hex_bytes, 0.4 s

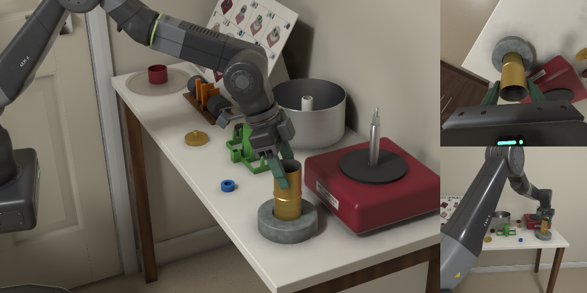R 100 775 1247, 35 93 -11, 31 0 95, 56. Base. Camera 1683, -2 49 87, 100 5 0

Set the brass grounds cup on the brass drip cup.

7FB806802800800800595800800800
